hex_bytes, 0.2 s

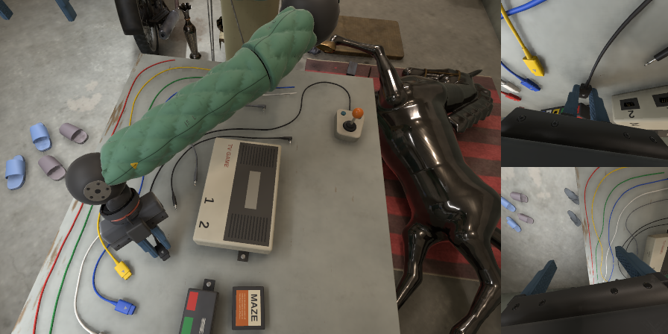R -390 305 467, 0 100 0, 100 0 -2, 110. L -189 581 89, 30 87 -40, 80 0 60, 19. Camera 1415, 1 90 44, 100 -2 0

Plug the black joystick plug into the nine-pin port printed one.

80080080080080080000084C8AF78E73C7FD6A9FFF
